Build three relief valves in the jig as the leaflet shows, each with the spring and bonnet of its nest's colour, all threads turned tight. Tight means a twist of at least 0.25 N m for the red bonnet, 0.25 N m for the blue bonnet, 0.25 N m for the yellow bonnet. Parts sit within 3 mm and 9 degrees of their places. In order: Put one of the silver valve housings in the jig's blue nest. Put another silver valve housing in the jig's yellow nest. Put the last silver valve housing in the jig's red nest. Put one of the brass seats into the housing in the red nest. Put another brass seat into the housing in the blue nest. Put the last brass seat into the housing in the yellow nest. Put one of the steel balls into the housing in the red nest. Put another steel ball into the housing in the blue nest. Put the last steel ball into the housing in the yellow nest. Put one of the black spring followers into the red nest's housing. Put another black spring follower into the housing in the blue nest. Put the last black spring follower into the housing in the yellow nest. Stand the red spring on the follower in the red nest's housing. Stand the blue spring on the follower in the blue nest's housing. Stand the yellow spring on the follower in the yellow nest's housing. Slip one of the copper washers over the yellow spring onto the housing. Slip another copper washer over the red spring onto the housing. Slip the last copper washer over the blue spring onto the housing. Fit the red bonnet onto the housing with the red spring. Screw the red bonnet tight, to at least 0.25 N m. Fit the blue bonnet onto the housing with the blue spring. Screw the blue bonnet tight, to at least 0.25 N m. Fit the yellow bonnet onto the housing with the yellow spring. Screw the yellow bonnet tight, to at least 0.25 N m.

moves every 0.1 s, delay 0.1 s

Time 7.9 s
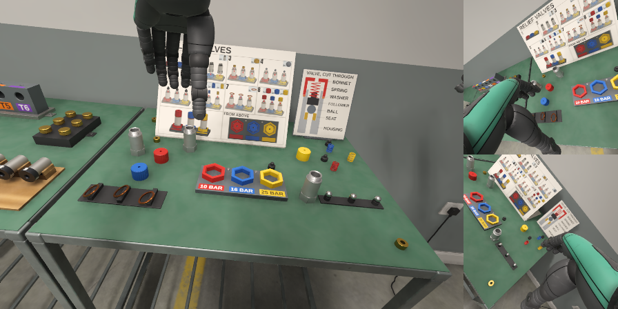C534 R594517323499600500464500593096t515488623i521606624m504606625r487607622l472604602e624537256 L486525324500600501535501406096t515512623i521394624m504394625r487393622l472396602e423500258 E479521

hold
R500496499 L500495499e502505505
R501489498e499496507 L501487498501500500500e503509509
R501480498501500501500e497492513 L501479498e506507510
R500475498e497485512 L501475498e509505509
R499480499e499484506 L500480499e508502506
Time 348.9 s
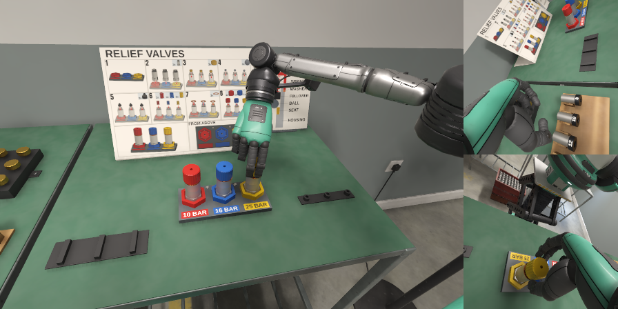C539 R517582345498600499488499401041t515518624i523574625m506575626r490540566l479540559e576528313 L372569300500600501439501421013t517473607i517433608m506457574r490459566l478460559e375529202 E478531

R501500499500492499500
hold
hold
hold
R499500500t500501500i500499500m500498500
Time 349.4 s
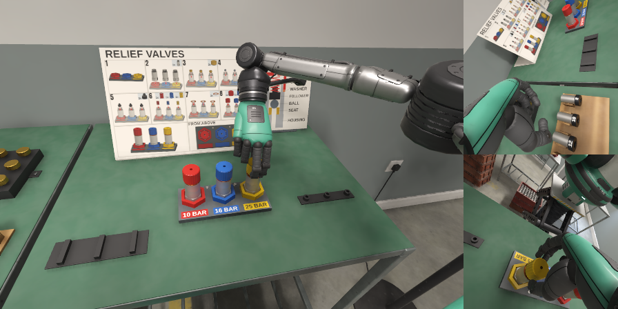C539 R517582345499600499503499400041t515518624i523574625m506575626r490540566l479539560e571528314 L372569300500600501439501421013t517473607i517433608m506457574r490459566l478460559e375529202 E478531

R500501500t500505500i500495500m500494500
hold
Rt500505500i500495500m500494500
Rt500501500i500499500m500499500
R500500500500503500500t500508498i500496499m500496498r500500499l500500499
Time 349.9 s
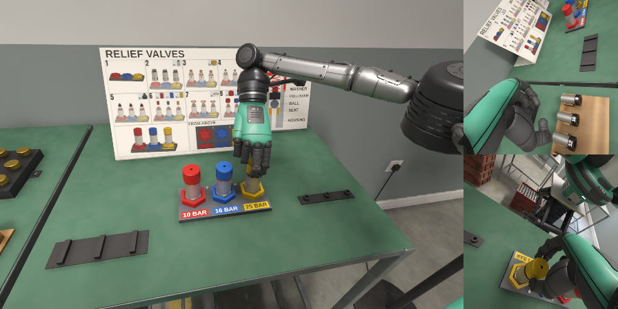C539 R517582345500600499503499400033t515522625i523570626m506569626r490540566l479539560e571528315 L372569300500600501439501421013t517473607i517433608m506457574r490459566l478460559e375529202 E478531

R500500500500521500500t501517496i499492498m500493497r500500497l501500497e513500496
R501500500500541499500t502522494i499489497m500490496
R501500500500551499500r500500497l501501497e538501484
R501500500500553500500i499489497m500489496r500500497l501500497
R501499500500553500500r500500497l500500498
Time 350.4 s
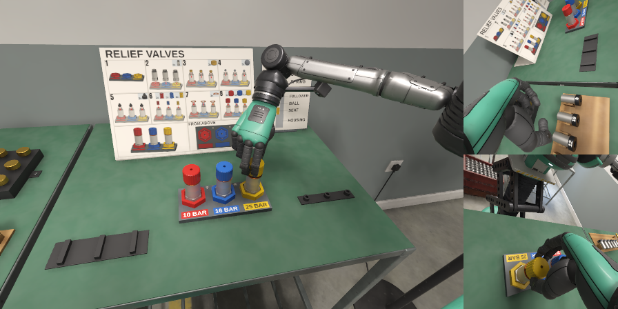C539 R517583345501600499445500416030t514524624i524569625m506569625r490540562l479539556e581529311 L372569300500600501439501421013t517473607i517433608m506457574r490459566l478460559e375529202 E478531

R501499500500553500500r500500497l500500498e542500472
R501500500501552500500
R501500499501552500500t504521495r500501497l500501498
R501500499500551500500
R500500499500549500500
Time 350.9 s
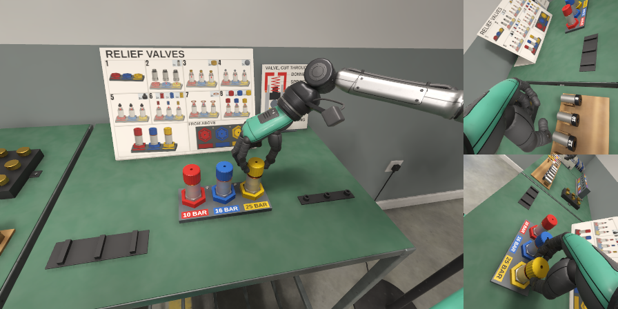C539 R517583345500600498400500499030t514524624i524569625m507569625r490541558l479540553e602530297 L372569300500600501439501421013t517473607i517433608m506457574r490459566l478460559e375529202 E478531

R499500499501547499500t504521494m499489497r499501499l500501499
R499500499501545499500
R499500498500544500500e504498496
R498499498500545500500m500490497r500501499l500501499
R498500498501547499500
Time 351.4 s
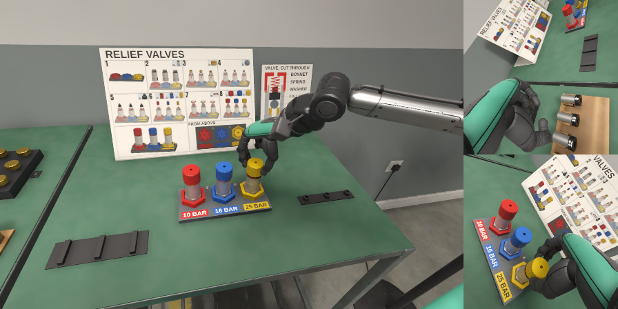C539 R517583344499600497434501575030t515524624i524569625m506568625r490542557l478541552e609531289 L372569300500600501439501421013t517473607i517433608m506457574r490459566l478460559e375530202 E478531

R499500499501549499500e480488522
R500500499500551499500
R501500499500552499500e464483532
R501500499500553499500
R500499499500553499500e454486530
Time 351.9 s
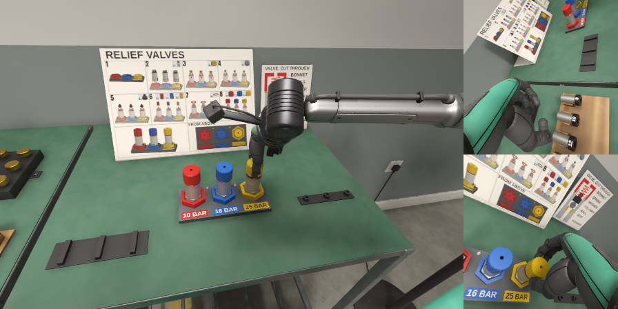C539 R517583344497600498521502598030t516524624i524569625m506568625r490542556l478542551e598525300 L372569300500600501439501421013t517473607i517433608m506457574r490459566l478460559e375530202 E478531

R499499499499547498500
R499499499499528498500
R499499499500510499500
hold
hold
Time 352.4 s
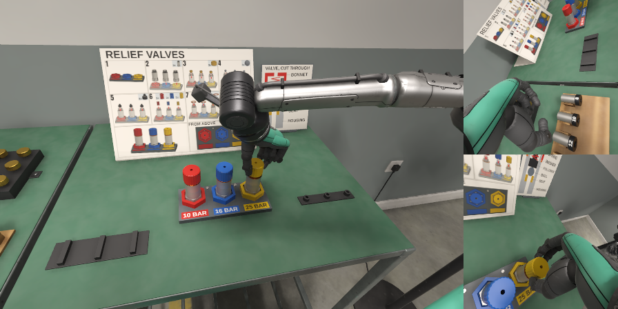C539 R517583344498600499570502572030t516524624i524569625m506568625r490542556l478542551e582522309 L372569300500600501439501421013t517473607i517433608m506457574r490459566l478460559e375529202 E478531

Rt502515496i498492498m500493497r500501500
R499498500t500504499i500498499m500498499r500501500
Rt500499500i500501500m500501500r500499500
R500498499500497500500t500499500i500501500m500501500r500499500
R501499499500479500500t500499500i500502500m500502500
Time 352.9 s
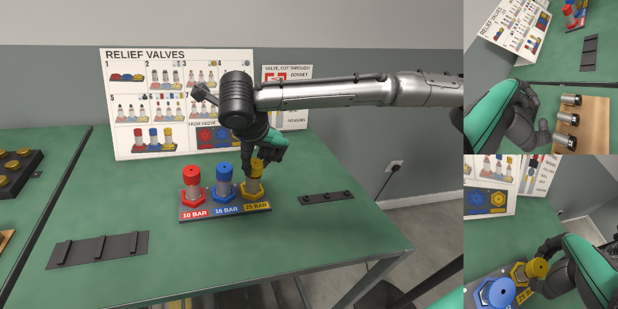C539 R517583344498600499569502572033t516522624i524571625m506570625r490542556l478542551e582522309 L372569300500600501439501421013t517473607i517433608m506457574r490459566l478460559e375529202 E478531

R501499500500459501500t500498500i500502500m500502500e535505481
R501499500500449501500t500496500i500503500m500503500
R501500499500447501500t500497500m500503500
R500500499500448500500i500501500
R499500500500448501500
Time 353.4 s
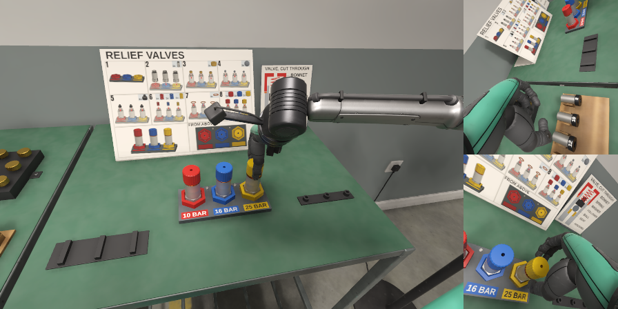C539 R517583344499600498496502600040t516519624i524575625m506574625r490542556l478542551e598526299 L372569300500600501439501421013t517473607i517433608m506457574r490459566l478460559e375530202 E478531

R498500500500449501500r500500501l500500501
R499500500500451501500r500500503l500498504
R500500501500453501500r500499504l500499503e507502493
R500500501500454502500t499500500r500499502l501498505
R499500501500454502500r500499505l500500503
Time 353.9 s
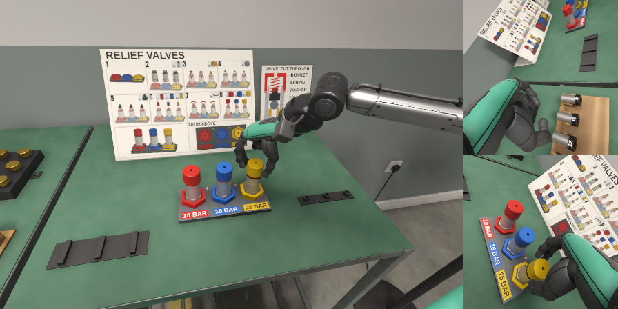C539 R516583344501600498418502557041t516519624i524575625m506575625r490541560l478541554e608531290 L372569300500600501439501421013t517473607i517433608m506457574r490459566l478460559e375530202 E478531

R498500501499453501500l500500502
R499500501499452501500r500500504l500500502e479494523
R500500501500449501500r500500502
R501499501500448501500r500500502
R501499500500447501500l501500501e463497529
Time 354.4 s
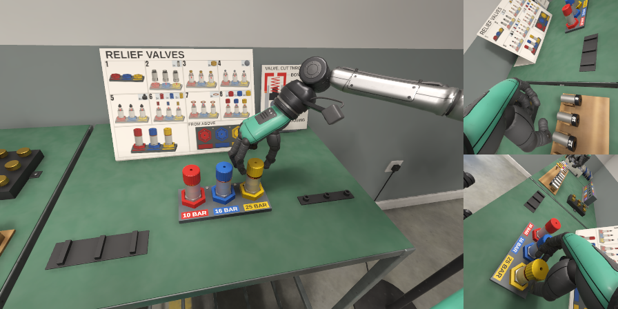C539 R516583345500600499405500470041t515518624i524575625m506575625r490540565l478540558e600529298 L372569300500600501439501421013t517473607i517433608m506457574r490459566l478460559e375529202 E478531

R501500500500447501500
R501500501500448500500
R501500501500448500500l500499501e458498521
R501500500500447499500
R501500499500455499500e467496512
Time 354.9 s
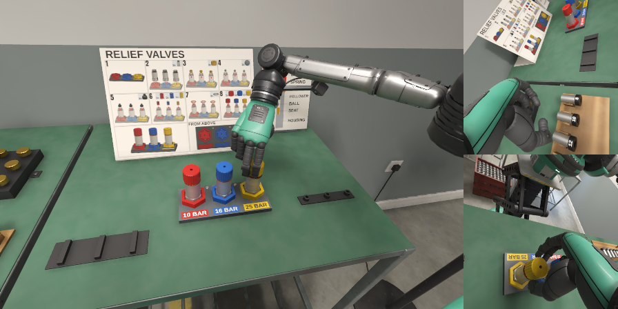C539 R517582345498600499472499404041t515518624i524575625m506575625r490540566l479539559e580529311 L372569300500600501439501421013t517473607i517433608m506457574r490459566l478460559e375529202 E478531

R500500500500476499500
hold
R501500500501499499500
hold
hold
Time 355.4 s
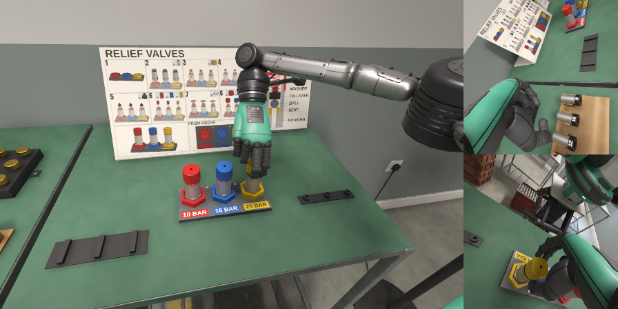C539 R517582345500600500503500400041t515518624i524575625m506575625r490540566l478539560e571527314 L372568300500600501439501421013t517473607i517433608m506457574r490459566l478460559e375529202 E478531

R500500500t500505500i499496500m500495500
hold
R501500500t500505500i500496500m500495500
Rt500504500i500501500m500495500
Rt500504499i500498500m500498499
R500500500500504500500t501512497i499494499m500495498r500500498l501501498
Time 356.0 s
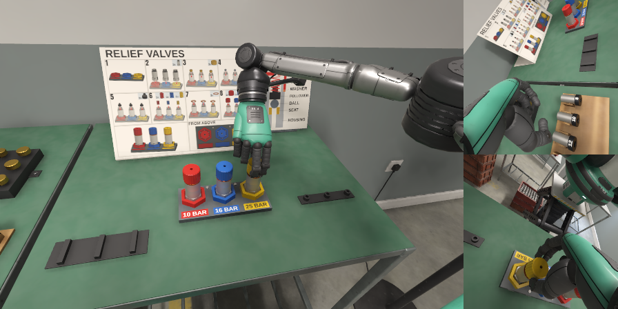C539 R517582345500600500503500400033t515522625i524572625m506570626r490540566l478539560e571527314 L372568300500600501439501421013t517473607i517433608m506457574r490459566l478460559e375529202 E478531

R501501500500522500500t501515496i499493498m500493497r500500497
R501501500500541500500l501500497e529503490
R502500500500550500500t502515496i499492498m499491497r500500497l500500497
R502500500500553500500t503517496i499491499m499490497r500500497e543502479
R501500500500553500500t504519495i499490498m500489496r500500497l500500498
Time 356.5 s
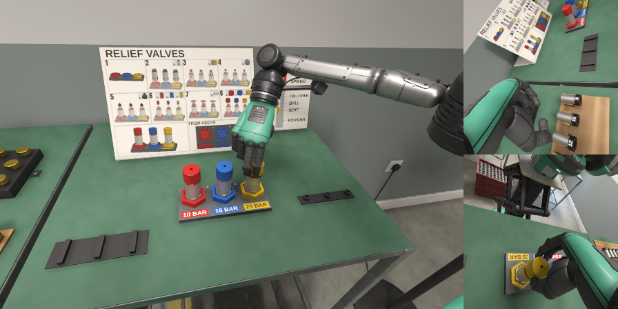C539 R517583345500600500454500411030t514525624i524571625m506570625r490540563l479539556e582528311 L372568300500600501439501421013t517473607i517433608m506457574r490459566l478460559e375529202 E478531

R501500499500553500500t504520495i499489498r500500497l501501498e541500472
R501500499500553500500l501501498
R501500499500552500500r500501497l500501498
R500500499501551500500
R500500499501549500500
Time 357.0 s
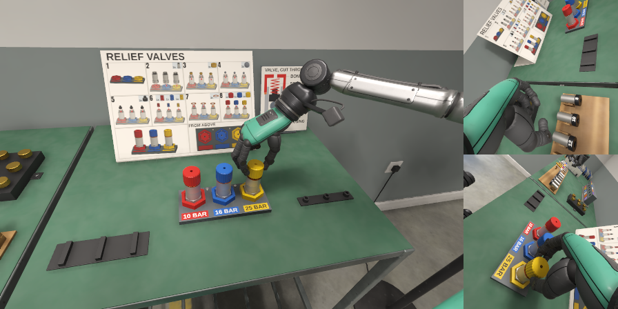C539 R517584345500600498401500490030t515525624i524570625m507569625r491541558l479541553e602530297 L372570300500600501439501421013t517473607i517433608m506457574r490459566l478460559e375530202 E478531

R499500498501547501500m499489497r499501499l500501499
R499500498501545500500
R499500498500545500500
R498500498500545500500r500501499l500500499
R498500498501546500500e489491514
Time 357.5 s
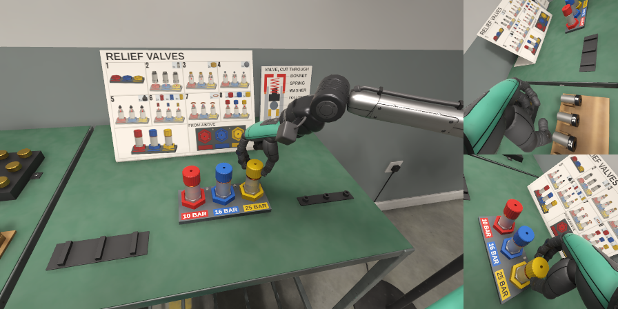C539 R517584345499600498428500570030t514524624i524570625m506569625r490542557l478542552e609532289 L372569300500600501439501421013t517473607i517433608m506457574r490459566l478460559e375530202 E478531

R499500499501549499500
R500500499500552499500e471484529
R500500499500553499500
R501500500500553499500e458483532
R500500499500552499500
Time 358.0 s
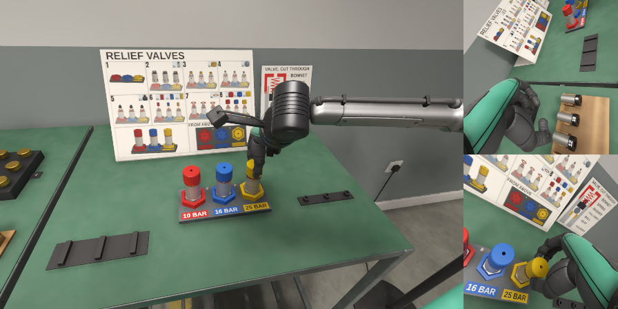C539 R517584344498600499512501599029t515525624i524570625m506569625r490542556l478542551e597526300 L372569300500600501439501421013t517473607i517433608m506457574r490459566l478460559e375530202 E478531

R499500499500547499500e457490524
R499499499500529499500
hold
hold
hold
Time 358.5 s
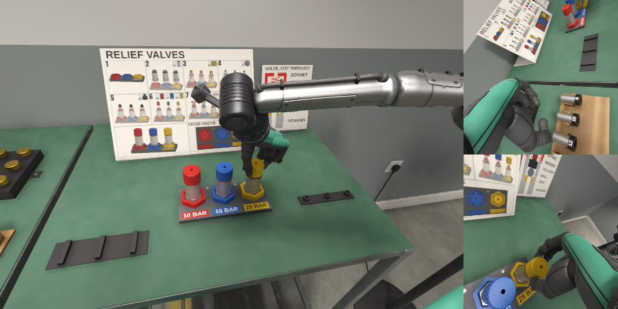C539 R517583344498600500570501572029t515525624i524570625m506569625r490542556l478542551e582521309 L372569300500600501439501421013t517473607i517433608m506457574r490459566l478460559e375529202 E478531

Rt502515496i498493498m500493497
Rt500504499i499498499m500498499
Rt500499500i500501500m500501500
R500498500500497500500t500499500m500501500
R501499500500479500500t500498500i500501500m500501500
R501499499500459500500t500498500i500502500m500502500
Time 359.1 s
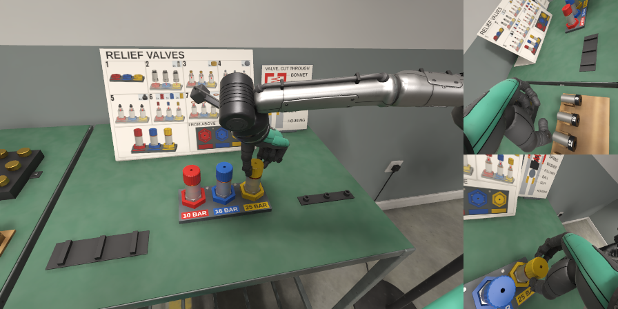C539 R517583344499600500565501576034t515523624i524572625m506571625r490542556l478542551e582521309 L372569300500600501439501421013t517473607i517433608m506457574r490459566l478460559e375529202 E478531

R501499499500450500500t500496500i500504500m500504500
R501500499500448500500t500497500e543513470
R500500500500447500500
R498500500500448501500i500499500r500500503l500498504
R498500500500450501500r500499504l500499503
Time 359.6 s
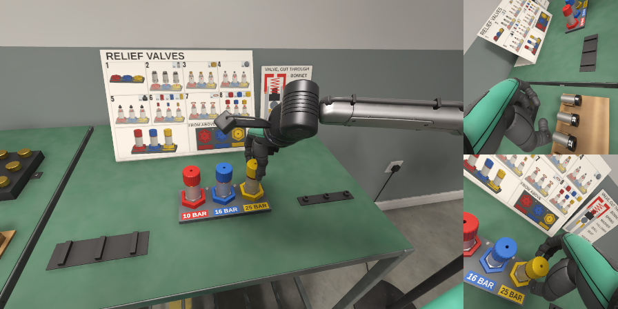C539 R517583344500600499477501597041t515519624i524576625m506575625r490542556l478542551e602527296 L372569300500600501439501421013t517473607i517433608m506457574r490459566l478460559e375530202 E478531

R499500501500453501500r500497504l501498503
R500500501500455501500m501500500r500497504l501498503
R500500501499456501500r500498504l501498503
R500499501499456501500r500500502l500500502
R499500501499454501500r500500502l501500502e489496514
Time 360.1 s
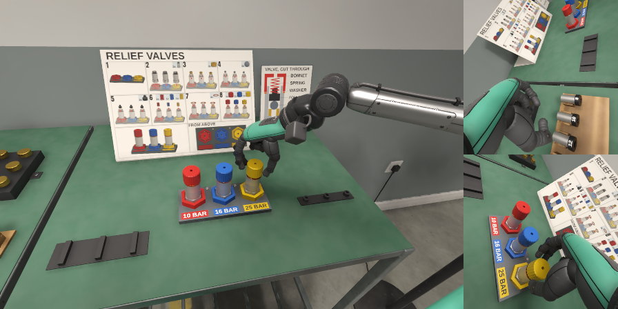C539 R516583344500600499411501545041t515519624i524574625m506575625r490539563l479538557e608532290 L372569300500600501439501421013t517473607i517433608m506457574r490459566l478460559e375530202 E478531

R499500501500452501500r500500502
R499499501500450501500r500500502l500500502e477494524
R500499500500448501500
R501499501500447501500r500501501
R501500501499447500500r500501501e459495528
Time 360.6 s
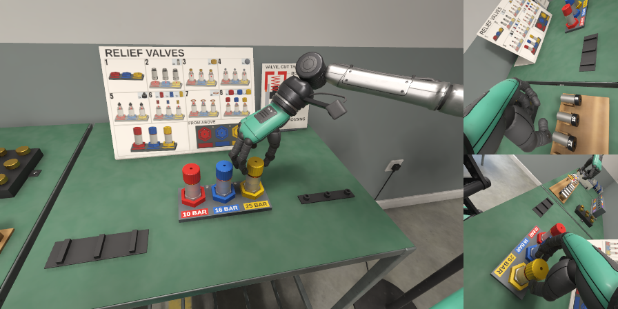C539 R517582344500600500410500456041t515519624i524574625m507575625r490539565l478538559e598528300 L372568300500600501439501421013t517473607i517433608m506457574r490459566l478460559e375529202 E478531

R501500500500448500500
R501499500500448500500
R501501500500447499500e459499518
R500500500500452499500
R500500500500471499500
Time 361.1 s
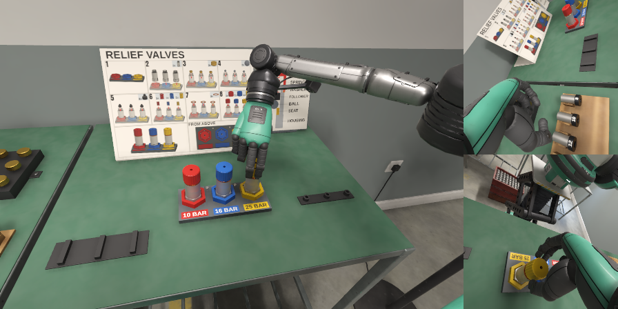C539 R517583345499600499486499401041t515519624i524574625m507575625r490540566l478538559e576528313 L372569300500600501439501421013t517473607i517433608m506457574r490459566l478460559e375529202 E478531

hold
R502500500501499499500
hold
R500500500t500503500i499497500m500496500
Rt500505500i499495500m500495500
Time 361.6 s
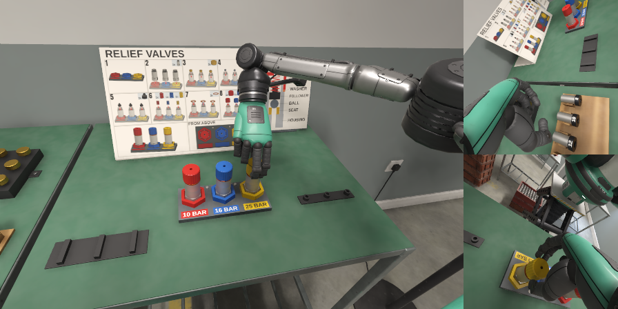C539 R517582345499600499503499400041t515519624i524574625m507575625r490540566l478538559e571528314 L372568300500600501439501421013t517473607i517433608m506457574r490459566l478460559e375529202 E478531

R500501500i500495500m500495500
Rt500504500i500495500m500495500
Ri500498499m500497499
Rt501512498i499495499m499495498r500500497l501501498
R500500500500505500500t502521495i499492498m499491497
R500500500500524500500t502521494i499491498m500491497r500500497l501501497e515499495
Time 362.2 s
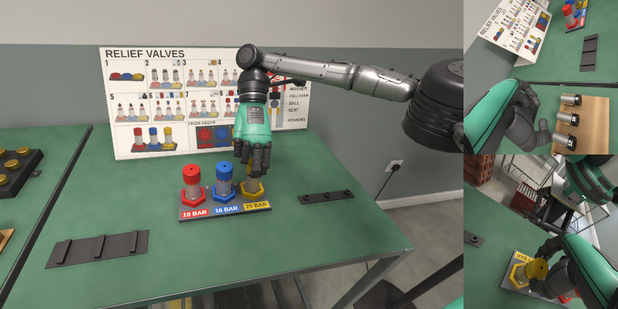C539 R517583345500600500502500400032t515522624i524570625m506570625r490540565l479539559e571528315 L372568300500600501439501421013t517473607i517433608m506457574r490459566l478460559e375529202 E478531

R501500500500543500500t502521494i499488497m500488496r500500497
R502500500500551499500r500500497l500500498e538501484
R501500500500552499500r500500497l500500498
R501500500500552500500r500500497l500500498e542502476
R501500500500553500500
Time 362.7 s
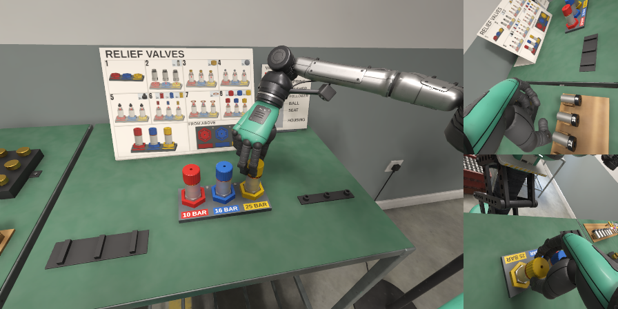C539 R517583345501600499435500424030t514524624i524569625m507570625r490540560l479540555e586528308 L372569300500600501439501421013t517473607i517433608m506457574r490459566l478460559e375529202 E478531

R501500500500553500500t503521494r500501497l500501498
R501500500500552500500e534501470
R500500499500550500500
R500501499501549500500r499501499l500501499
R499500499501547499500
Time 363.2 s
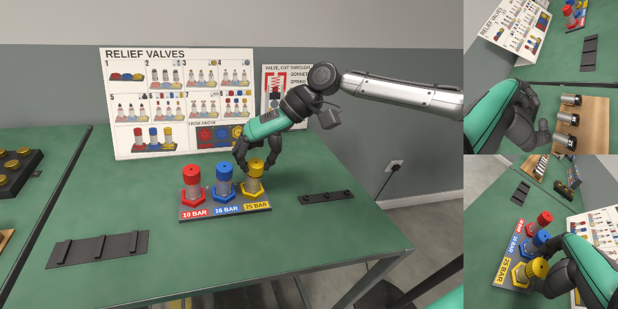C539 R517583345500600497401500511030t514524624i524569625m507569625r490541557l478541552e605529294 L372568300500600501439501421013t517473607i517433608m506457574r490459566l478460559e375529202 E478531

R499500499500545499500
R499500499500544499500t504522494r500502499
R499500499501545499500
R499500499501546499500e488491514
R500500499500549499500
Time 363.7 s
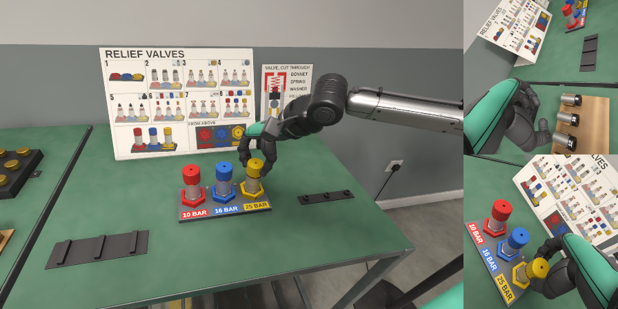C539 R517583344498600497443501582030t514524624i524569625m506569625r490543556l478542551e608530290 L372569300500600501439501421013t517473607i517433608m506457574r490459566l478460559e375529202 E478531

R500500499500552499500e470482527
R501500499500553499500
R501500499500552498500e456482531
R500500499499552498500
R500499499499546498500
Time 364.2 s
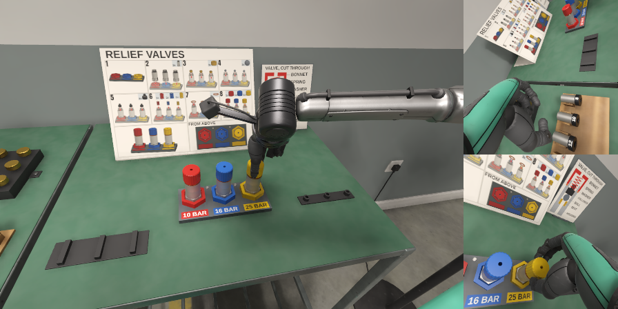C539 R517583344496600499533503594030t515524624i524569625m506569625r490543556l478542551e593522303 L372569300500600501439501421013t517473607i517433608m506457574r490459566l478460559e375529202 E478531

R500499498500527498500
hold
R500499499
R500500499499500500500
hold
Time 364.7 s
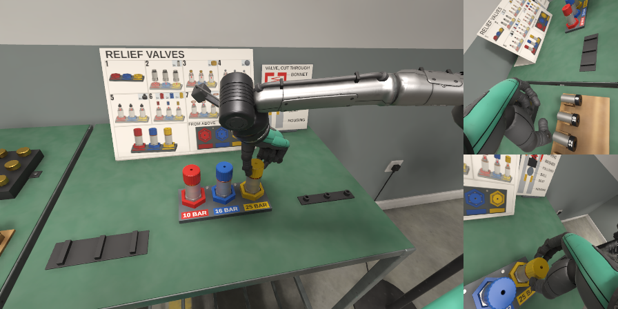C539 R517583344498600500570502571030t515524624i524569625m506569625r490543556l478542551e582521309 L372569300500600501439501421013t517473607i517433608m506457574r490459566l478460559e375529202 E478531

Rt502515496i498493498m500493498
R500499499t500503500i500498500m500498500
Rt500499500i500501500m500501500
R500499500t500499500i500501500m500501500
R500499500500493500500t500498500i500502500m500502500
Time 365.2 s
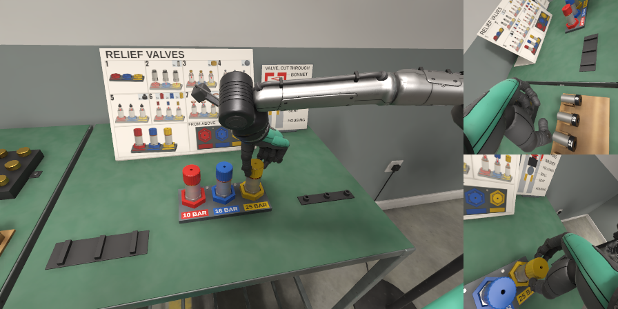C539 R517583344498600499570502571034t515522625i524571625m507571625r490543556l478542551e582521309 L372569300500600501439501421013t517473607i517433608m506457574r490459566l478460559e375529202 E478531

R500499500500474500500t500498500i500502500m500502500e521501489
R501500499500457501500t500497500i500503500m500503500
R501499499500449501500e544511472
R501499499501447501500
R499500500501447501500r500499502l500499501
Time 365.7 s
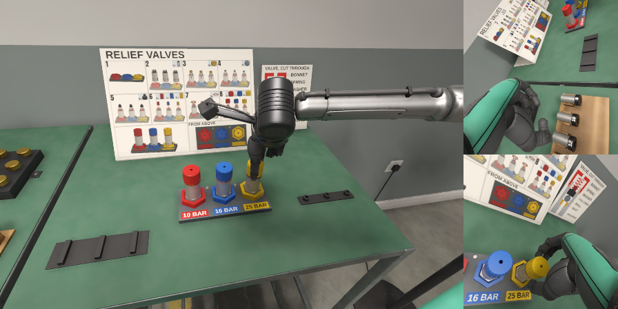C539 R517583344498600497512503599040t515519625i524574625m507574626r490543556l478542551e595523302 L372569300500600501439501421013t517473607i517433608m506457574r490459566l478460559e375529202 E478531

R499500500500449501500l500499503
R499500500500451501500
R499499501501453501500r500500502e512506487
R500500501500455501500
R500500501500456502500r500500503l501499502
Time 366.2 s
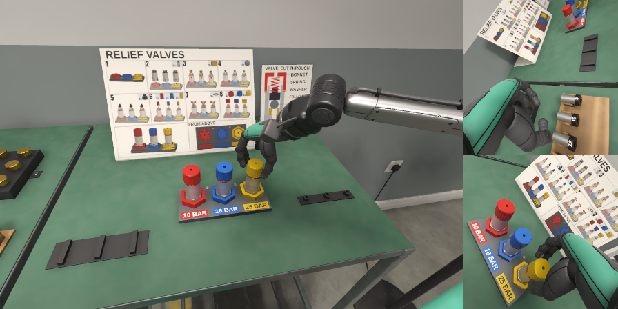C539 R516583344500600498428502570041t515518625i524575625m507575626r490542559l478541554e608531290 L372569300500600501439501421013t517473607i517433608m506457574r490459566l478460559e375530202 E478531

R499500501500455502500r500500503l501498503
R499499501500454501500r500497504l501499504e486495517
R499499501500452501500r500498504l501499502
R500499501500449501500i499500500l500500502
R501500501500448501500r500500502e467494529
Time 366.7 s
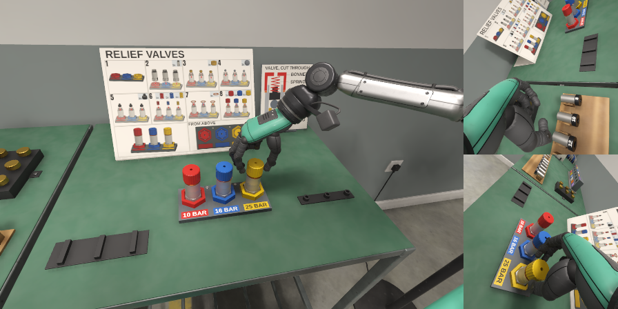C539 R516583344500600498400500490041t515518625i524575625m507575626r490540564l479539558e603529295 L372569300500600501439501421013t517473607i517433608m506457574r490459566l478460559e375529202 E478531

R501500501500448501500
R501499500500447501500
R501501500500447500500
R501500501501448500500e458496521
R500500500501448500500
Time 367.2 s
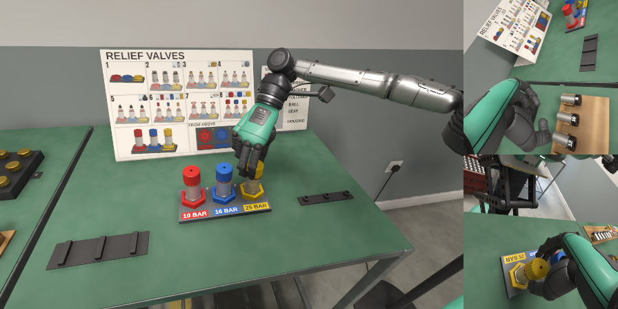C539 R517584345499600499453499412041t515518625i523575625m507575626r490540565l478539559e584529310 L372569300500600501439501421013t517473607i517433608m506457574r490459566l478460559e375530202 E478531

R500499500500456499500
R500500500500476499500
R501500500501492499500
hold
hold
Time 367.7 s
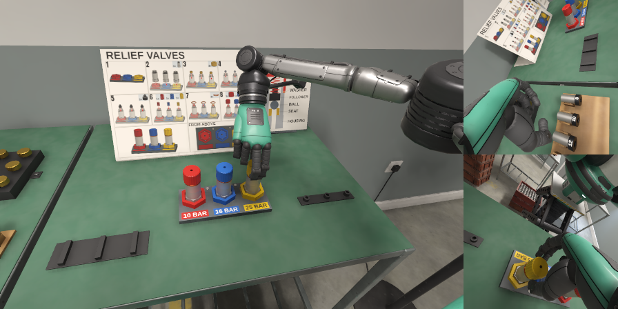C539 R517583345499600500502500400041t515518625i523575625m507575626r490540565l478539559e571528315 L372569300500600501439501421013t517473607i517433608m506457574r490459566l478460559e375530202 E478531

R500501500t500505500i500496500m500495500
Ri500495500m500494500
Rt500505500i500495500m500494500
Rt500505500i501500500m500499500
R501500500t500505499i500498500m500497499
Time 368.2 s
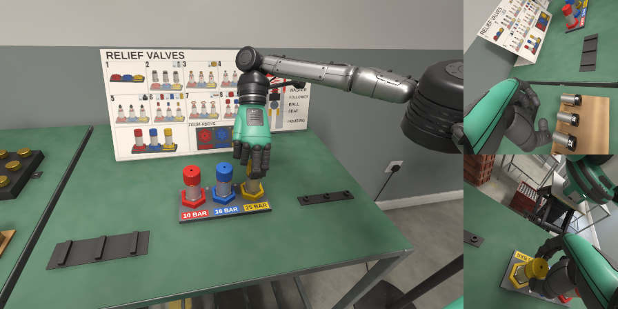C539 R517584345500600500502500400033t515522625i524571626m507570626r490540565l478539559e571528315 L372569300500600501439501421013t517473607i517433608m506457574r490459566l478460559e375530202 E478531

R501500500500504500500t501512497i499494498m499493497r500501498l501501498
R500500500500522500500t501519495i498489498m499489496r500500497e513498496
R501500500500541500500t502520494i499489497m499488496r500500497l501501497
R501500500500550500500t502521494i499489497r500500497
R501500500500553500500r500500497l500500498e542503480
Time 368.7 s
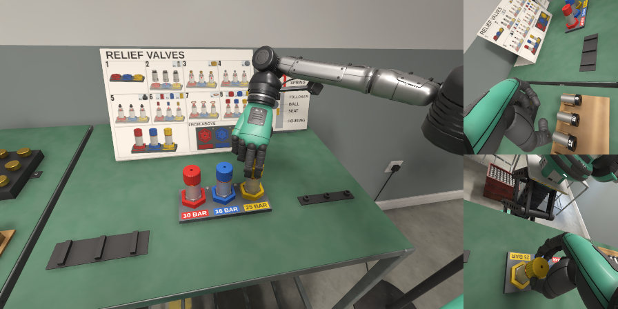C539 R517584345500600500462500408030t515525624i524570625m506569625r490540562l479540556e577528312 L372569300500600501439501421013t517473607i517433608m506457574r490459566l478460559e375530202 E478531

R501500500500553500500r500500497l500500498
R501500500500552500500r500500497l500500498e542502472
R501500500500552500500
R501500499500552500500r500501498l500501498
R500500499500550500500e529501472
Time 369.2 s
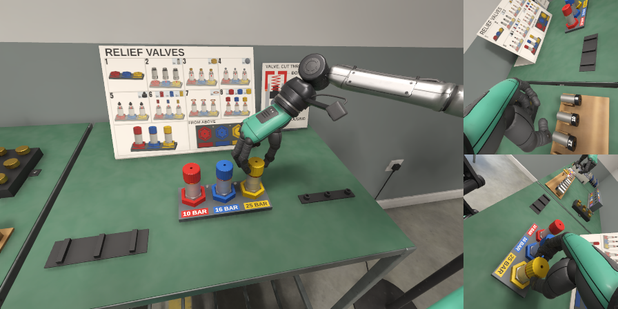C539 R517583345500600498402500481029t515525624i524570625m506569625r490540559l479540553e599528299 L372568300500600501439501421013t517473607i517433608m506457574r490459566l478460559e375529202 E478531

R500500499501548500500
R499500499501545500500r499501499l500501498
R499500499500544500500
R499500499500544500500
R498500499501545499500t504521494i498489498r500501499
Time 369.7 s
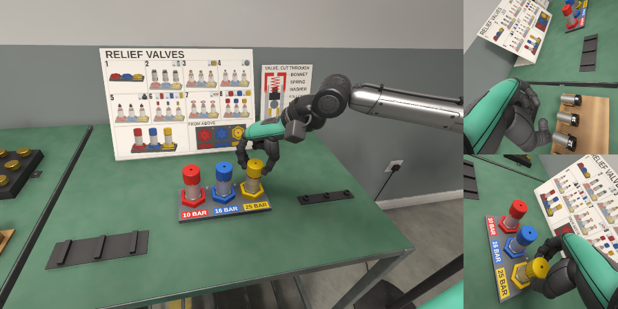C539 R517584344499600498422500563029t514525624i524569625m505569625r490542557l478542551e609530289 L372569300500600501439501421013t517473607i517433608m506457574r490459566l478460559e375529202 E478531

R498500499501546499500
R499500499500549499500e481487522
R500500499500552499500
R501500499500552499500e463481530
R501500499500552499500
